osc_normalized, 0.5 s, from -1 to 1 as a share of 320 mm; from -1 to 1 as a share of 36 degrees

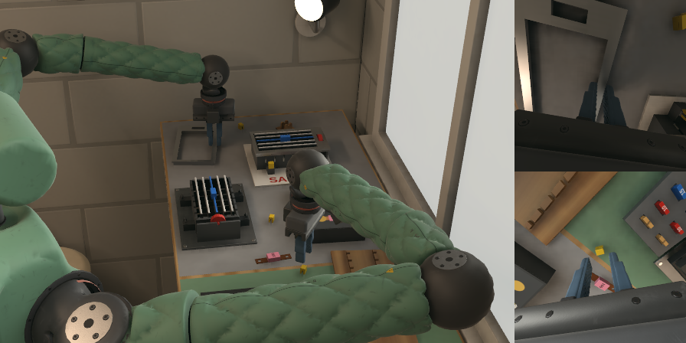R 645 -200 57, 0 0 -100, -96 -28 0, 28. L 907 319 20, 0 0 -100, 65 -76 0, 11. Base. Camera -450 -1016 1127, 64 55 -54, 66 -75 1

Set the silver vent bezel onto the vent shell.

[0.001, 0.000, -0.001, 0.000, 0.000, 0.000, 0.50, -0.005, -0.004, 0.194, 0.008, 0.008, -0.014, 1.00, 0.000, 0.000, 0.000]
